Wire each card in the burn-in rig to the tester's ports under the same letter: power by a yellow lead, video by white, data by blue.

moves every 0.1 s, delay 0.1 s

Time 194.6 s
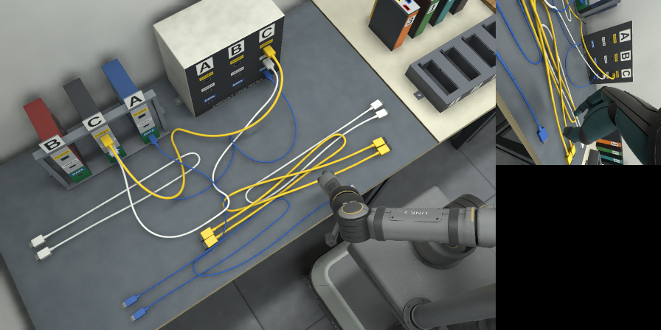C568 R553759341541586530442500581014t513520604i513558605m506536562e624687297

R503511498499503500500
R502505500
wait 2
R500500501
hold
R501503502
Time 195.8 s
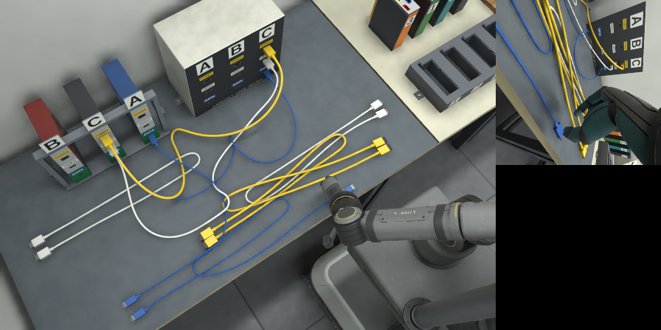C568 R557769342543587526448500585014t513520604i513558605m506536562e619686301

R512525508500501500500
R509518506
R505511504
R503505503
hold
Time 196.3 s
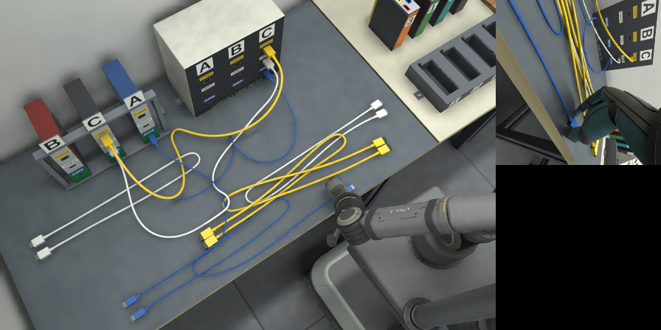C568 R561778344543587526449500586014t513520604i513558605m506536562e616685305

hold
Rt500505500i500495500
hold
Ri501494500
Rt501505500i501493500
Rt501504500i501493500
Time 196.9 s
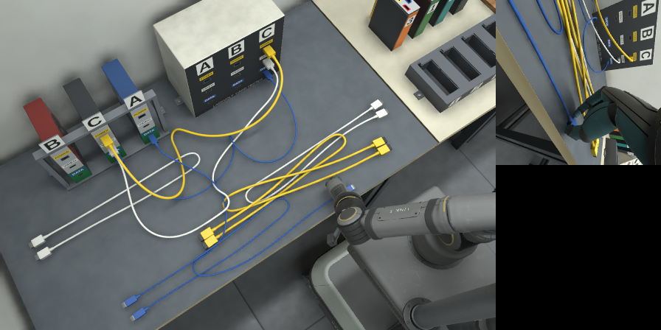C568 R561778345543587526449499586008t512525604i512555606m506536562e616685305

Rt500504500i501492499
Ri501490499
Rt501506498i502489497
Rt502517494i504479492m500500498
Rt503526488i506470484m500500497
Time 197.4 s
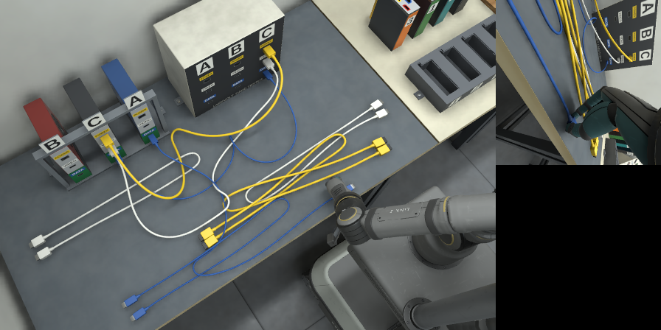C568 R561778345543587526449499586004t513527605i513552607m506536562e616685305

Rt503528487i506469483
Rt504528487i505468483m500500497
Rm500500497
Ri506469484
Rm500500497
hold
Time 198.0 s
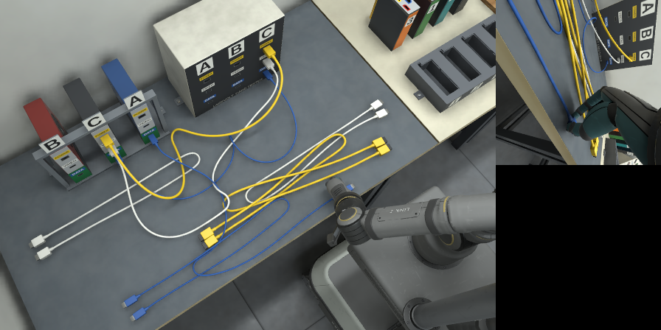C568 R561778345543587526449499586002t512529604i513551606m506536557e616685305

hold
R501499501m500500498
R501495502
R501486506499499500500
R501476511500497500500t505525488i506472486m500501499
R499468518500493500500t504518493i504479491
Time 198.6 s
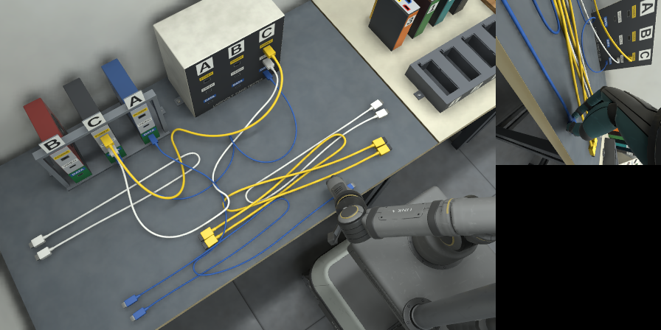C568 R561776345543587526449500586003t512528604i513550606m506537554e617685303

R497464524500489500500t503514495i502484494m500501499
R494467530500485500500t502515495i503483494
R492472533500481500500t502519493i504480492
R490479535500478500500t502522491i504477490
R489483535500476500500t503525489i505475488
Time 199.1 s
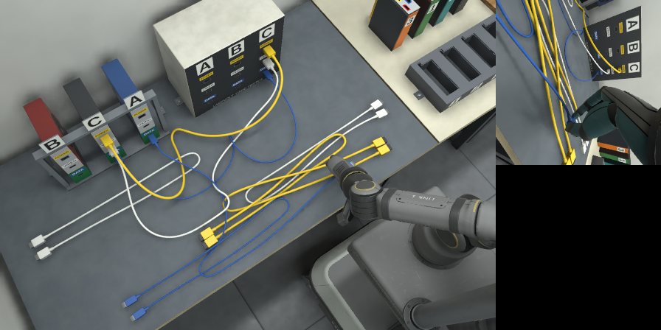C568 R559763355538587532434500576004t513528604i513550606m506538553e625687296

R489486536500475501500t503527488i505472486
R488487535501475501500t504529486i506470484
R489488533501477501500
R490489530501480500500
R493491524500484500500
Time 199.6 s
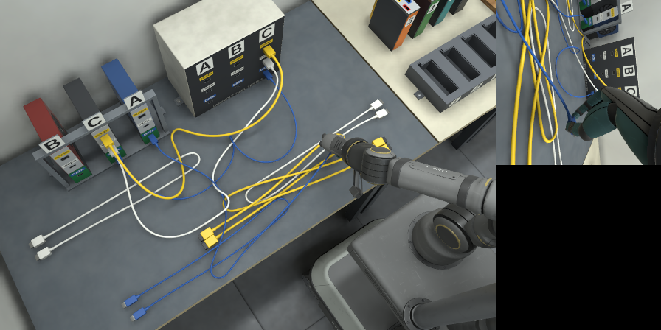C568 R554758369524587543413500550003t513528604i513550606m506538553e628687299

R495494518500489500500
hold
R499499505501497500500t503522491i505476489
Rt502514495i503484494
hold
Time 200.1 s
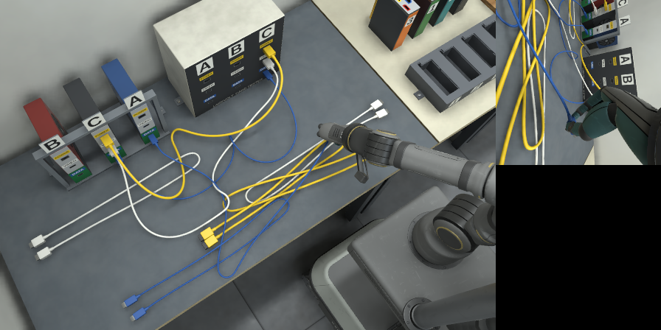C568 R552756375519587546408500539003t514528604i513550606m506538553e628685304

Rt501514495
hold
hold
B500504500
B500514500
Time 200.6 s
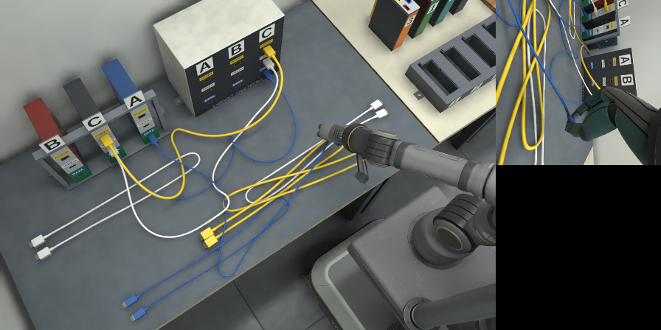C568 R552756375519587546408499538004t514527604i514550606m506538553e628685304

B501528500
B501543500
B501555500
B501562500
B501564500
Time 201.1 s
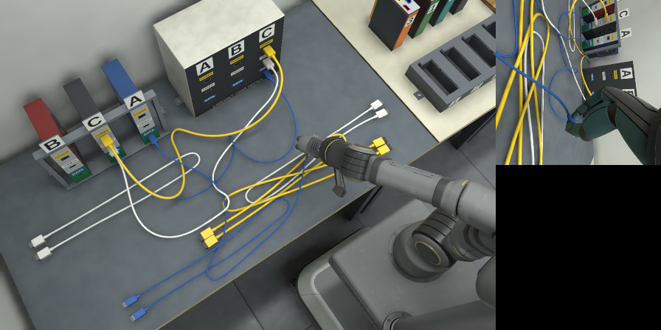C568 R536756365519587546408499538004t513527604i514550606m506538553e615686295

B501562500
B501556499
B501546499
B500532500
B500517500
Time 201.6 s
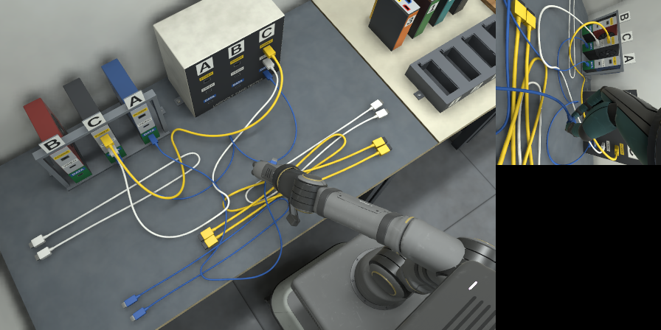C568 R512756350519586546408500539004t513527604i514550606m506538553e590686280

hold
hold
hold
hold
hold
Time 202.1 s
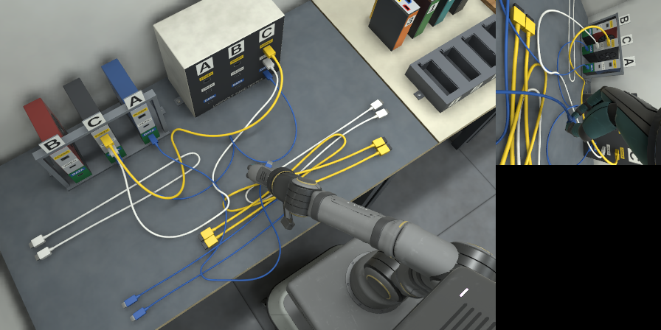C568 R510756349519587546408499539004t513527604i514550606m506538553e587686278

hold
R500498501
R499496503500499500500
R496493508500496500500
R493493514500492500500
R488494522500487501500
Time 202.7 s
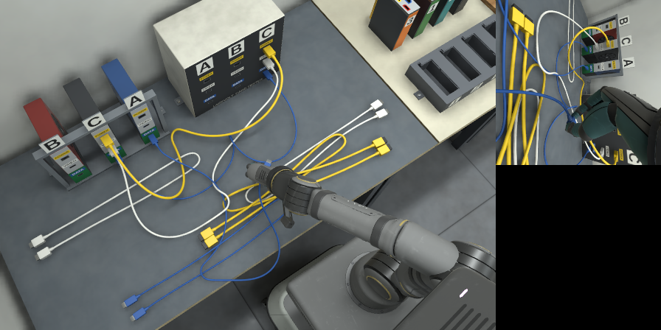C568 R510755350518586547407500537004t513527604i514550606m506538553e587685278

R483497530500482501500
R480499536500479502500
R479501540500478502500t502517494i502482493
R479503541500478501500t503521492i503479491
R480503541501478501500t503524491i504476490
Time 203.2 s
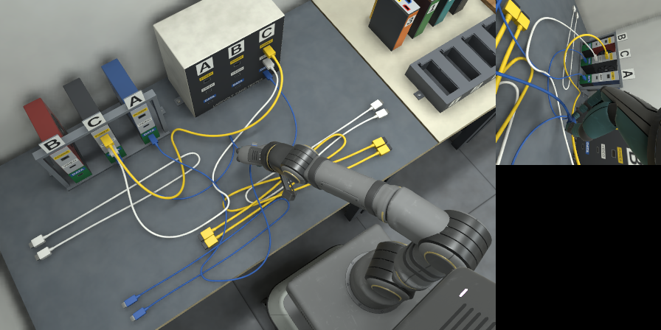C568 R502754361504587548401498512004t513527604i513550606m506538553e583684290

R480502542501477501500t503526489i505474488
R478500543502476503500t504528487i506471485
R476499544502475504500t504529486i506469483
R475500543502475504500
R477506540501475503500i506470484
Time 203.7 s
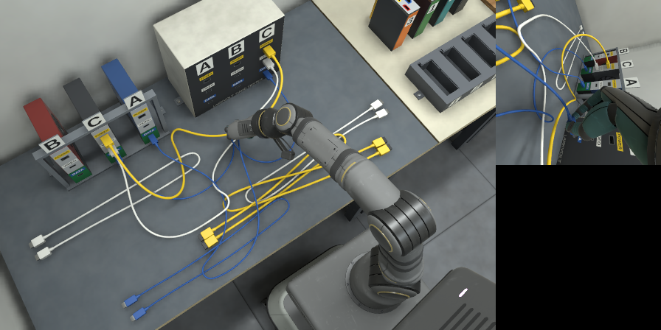C568 R493755378488587547402497481003t514528604i513550606m506538553e564686299

R481513535500476502500
R485523529499478502500
R488529524499481502500e472533538
R490531520499485502500e478530533
R491528517500490501500e483527526
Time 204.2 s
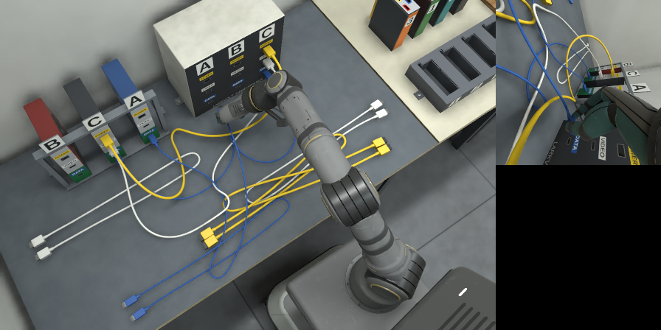C568 R485762390472587541412495452003t514528604i513550606m506538553e546698314

R492521514
R494513511t501521491i504477489
R496506507t500514495i502485494
hold
hold
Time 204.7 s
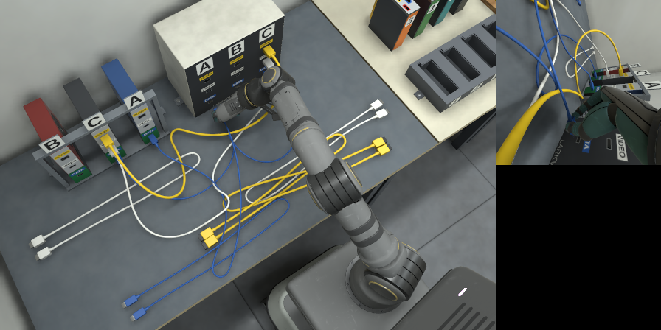C568 R482769395469587539416494446004t514528604i513550606m506538553e541706322

hold
R501500501500499500500
R499499503500496499500
R498498505501492498500
R497498505
R498499503501495499500
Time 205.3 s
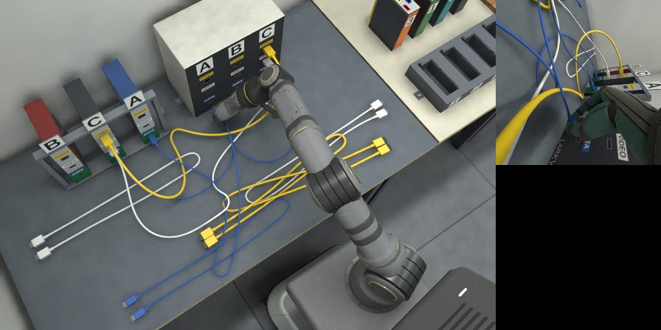C568 R482769396469587538418495444004t514528604i513551606m506538553e541707324

hold
R501499501
hold
hold
R500499502
R499499503500500499500
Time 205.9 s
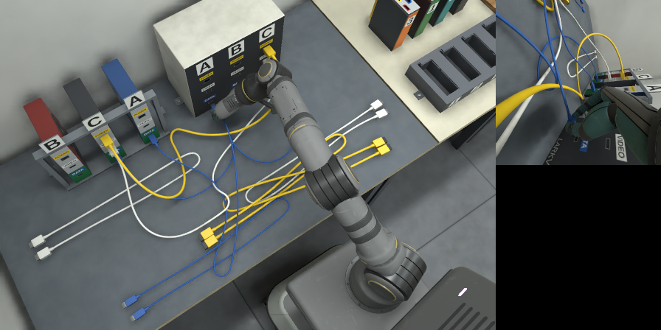C568 R481769397468587538420496440004t514528604i513551606m506538553e541709325

R498499504
R497500505
R497500505
R497500505
R498500505
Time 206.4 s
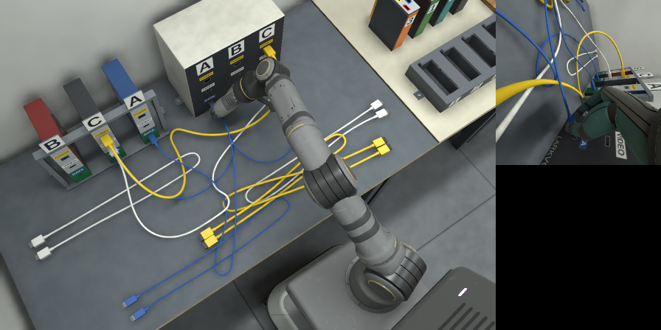C568 R480769398469587538420497440004t514528604i513551606m506538553e540710327

R499500505
R499500505t500516495i503483494
Rt500519493i504480492
Rt500522491i504477490
Rt501524489i505474488
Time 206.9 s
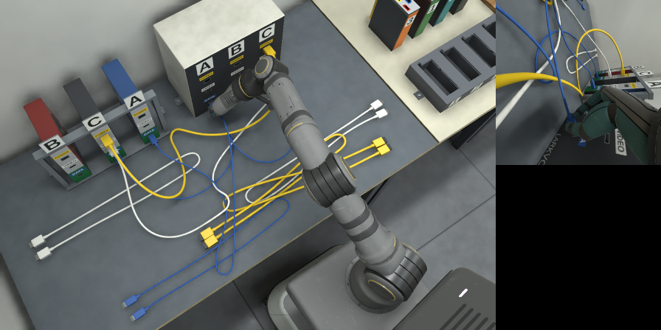C568 R480769399469587537420497440004t514528604i513551606m506538553e540712328

Rt501526488i505472486
Rt502528486i506469484
Rt502532483i506465480
R499501503i507465479
R500501505t502532482i507464478
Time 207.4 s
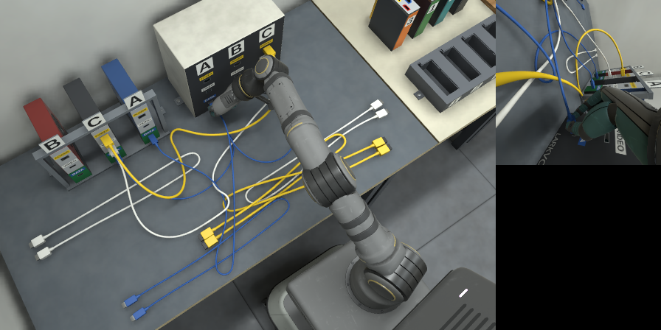C568 R480769399469587537420497440003t514529604i513551606m506538553e540712328

R500501507
R500501508
R499501509
R499500508
hold
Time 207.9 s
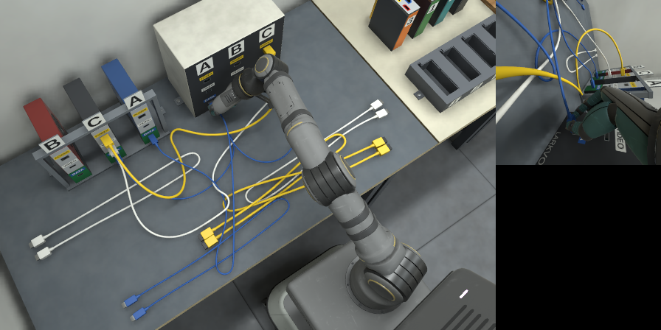C568 R480769400468587537420497439002t514530604i514551606m506538553e540713329

R499501507
R499503507
R498504507
R498506507
hold
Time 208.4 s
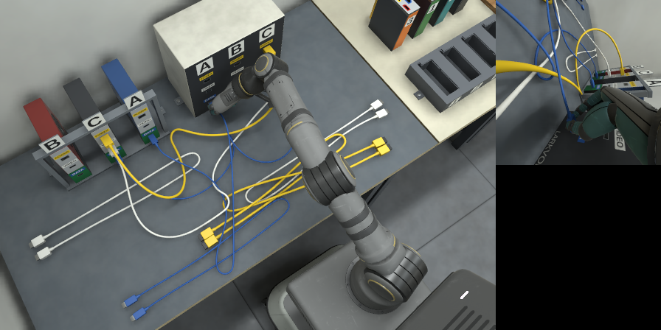C568 R480769400468587537421497439002t515530604i514551606m506538553e540714330

R498503507
R499500506
R499498506501501500500
R500498506
R500499506
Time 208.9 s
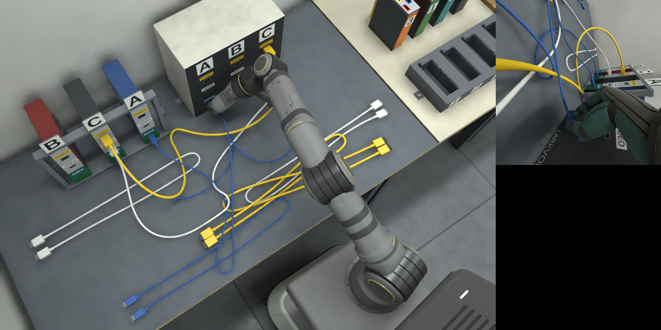C568 R479769401468587537420497439002t514530604i514551606m506538553e540714330

R500502505
R500505505
R499506505
hold
R500502505
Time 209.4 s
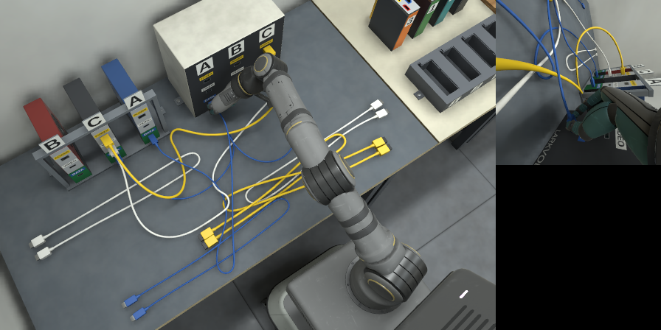C568 R479769401468587537420497440002t514530604i514551606m506538553e540714330

R500500506
hold
R500499505
R501500502
R501500499
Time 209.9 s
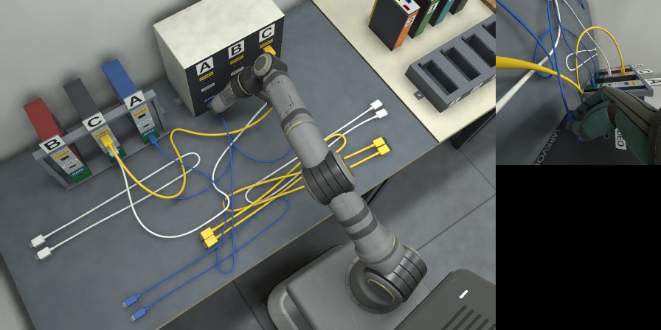C568 R479769401468587537420497440002t514530604i514551606m506538553e540714330

R501500498
hold
R500499499
Rt503529485i507466480
Rt502523491i505472487
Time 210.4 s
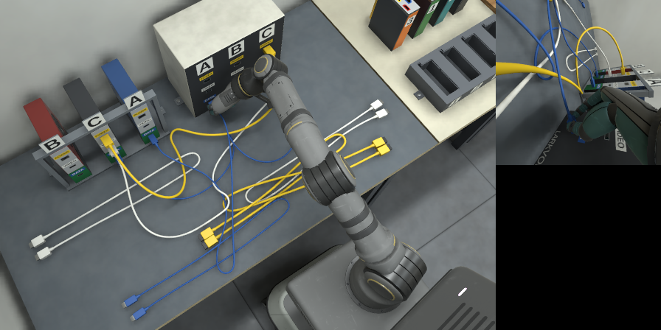C568 R479769400469587538420497440003t513529604i513551606m506538553e540713329

Rt500515495i503480492m500501499
Rt500512497i502485495m500500499
Rt500505499i500495499m499500500
Rt500501499i499501500m500499501
Rt500500499i500501500
Rt500499499i500502499
